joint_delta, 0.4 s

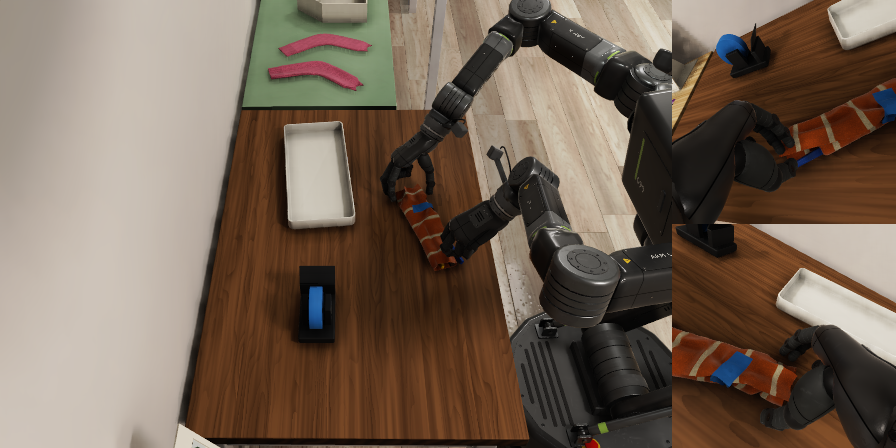R joints 108 59 -110 109 71 -38 59, 539 -191 22, -5 34 -94, 99 14 0, 72, tips 15 3 124, 24 90 125, 6 90 125, -10 40 66, -22 40 59. L joints 110 18 -103 118 58 -89 125, 464 -1 48, 5 -15 -99, -95 -33 0, 12, tips 16 -35 123, 23 -62 125, 6 -61 124, -10 -40 65, -21 -39 59. Torso joints 183. Base. Camera 746 867 1078, -2 -68 -74, -100 5 -1

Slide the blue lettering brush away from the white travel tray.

R493499499498491505505486t500508500i500492500m500492500r500500499l501500500 L483486487497486492516505t499504501i500500501m500499501r500500501l500500501 B500500500
